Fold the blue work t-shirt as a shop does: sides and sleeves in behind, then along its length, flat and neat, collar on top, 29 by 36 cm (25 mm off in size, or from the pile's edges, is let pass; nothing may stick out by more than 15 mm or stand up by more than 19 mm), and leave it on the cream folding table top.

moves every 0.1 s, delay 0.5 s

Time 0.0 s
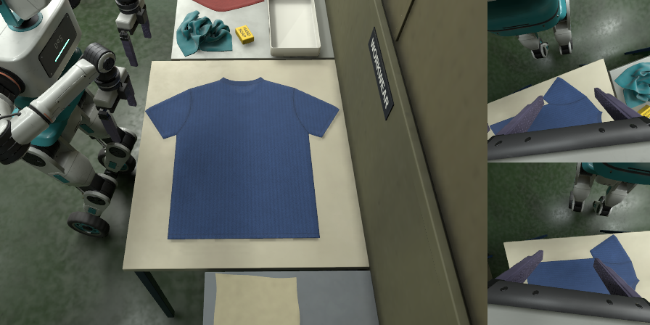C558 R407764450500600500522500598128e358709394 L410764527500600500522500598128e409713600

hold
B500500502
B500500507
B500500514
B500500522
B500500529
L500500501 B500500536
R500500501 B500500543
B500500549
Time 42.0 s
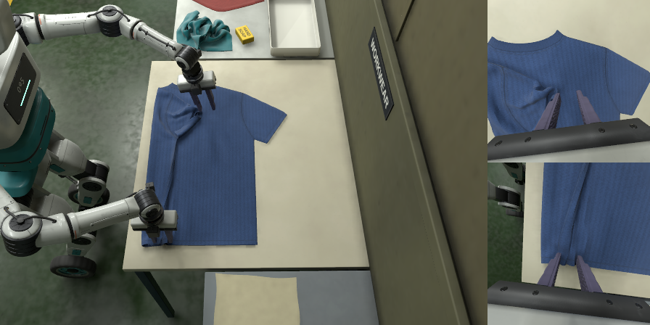C558 R432828380500600500600500501040e368737348 L463819508515599501599485501040e387745542

R496501500 L489485492500500504500
R497500500 L490487492500500504500
R497500500 L492489494500500503500
L496494497500500502500
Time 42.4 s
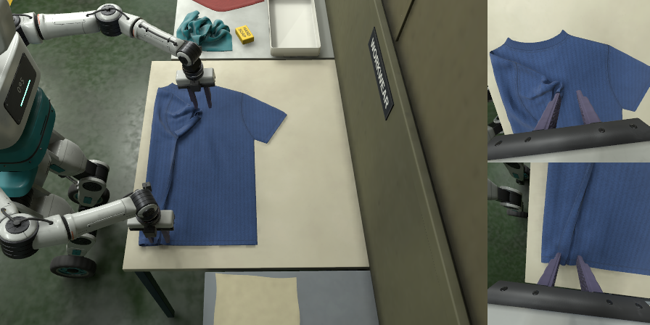C558 R430828380500600500600500501040e366736347 L459812505507600501600493501040e387741539

hold
L500500500
hold
hold
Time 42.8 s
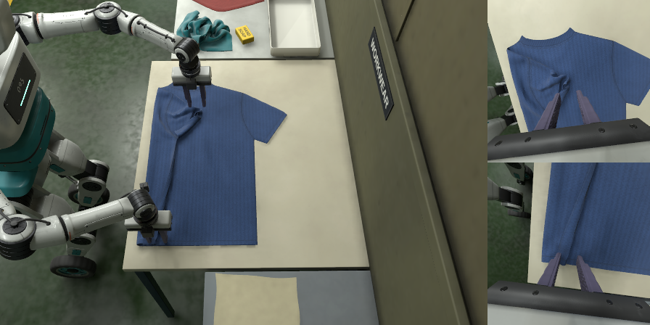C558 R428828380500600500600500501040e365736346 L454806502501600501600499501040e388738537

R499498500 L500504501
R499496500500500499500 L500508503
R500495500500500498500 L500510504
R500494500 L500510504
R499494501500500499500 L500511504
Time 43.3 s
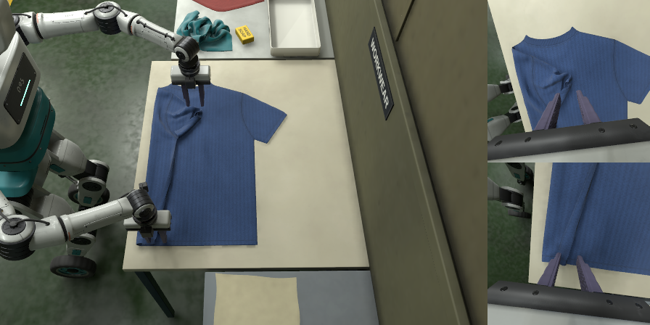C558 R428828379500600500600500501040e365736346 L454805501500600501600500501040e388738537

R499494500500500498500 L500511505500500500497
R498495500500500498500 L500511505500500500497
R497496500500500498496 L501511504
R496498500500500497500 L501511503
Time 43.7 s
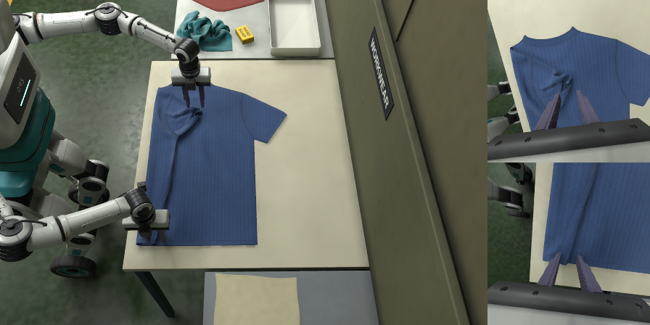C558 R427826379502600500600498501040e364735344 L454809503500600501600500501040e388740538

R495499499500500497489 L500511502
R493500499500500496500 L500510502
R491501500500500495486 L501509502
R489501499500500495500 L501508501
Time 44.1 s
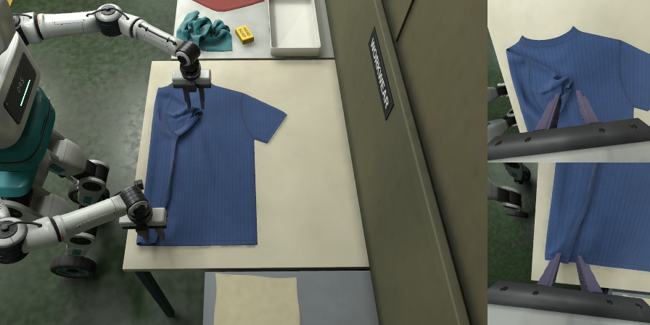C558 R427823380505600500600495501040e362734343 L454814505500600501600500501037e387743539

R488501499500500495493 L500508501
R490501500500500495500 L500508502
R493501500501500495500 L500507502
R497502500 L500506501
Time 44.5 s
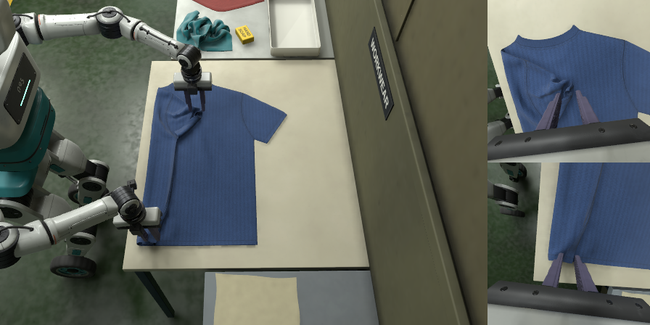C558 R424823379511599500599489501022e357734339 L454818506500600501600500501037e387745539

R499503500 L500506500
R500503501 L501506500
R500504500 L500506500
R500505500 L500505500
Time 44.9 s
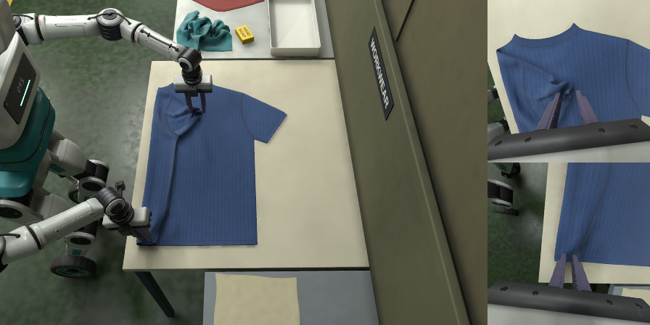C558 R419824379519598500598481501015e351735335 L454822506500600501600500501037e387747539

R500505500 L500504500
R500504500 L500504500
R500504500 L500504500
R500504500 L500503500
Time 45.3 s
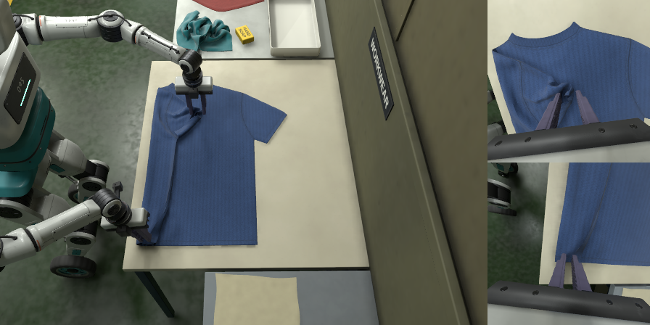C558 R419825379519598501598481500015e350735334 L454824506500600501600500501037e387748539

R500504500 L500502500
hold
hold
hold
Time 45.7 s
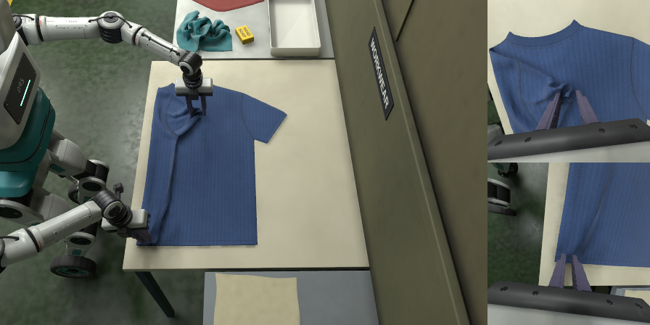C558 R419827379519598501598481501015e351736335 L454826506500600501600500501037e387749538

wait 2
R500500500500500499500 L500500501500500500495
L500500501500500500490
R500501500 L500500500
L501500499500500500484
R500501500500500499500
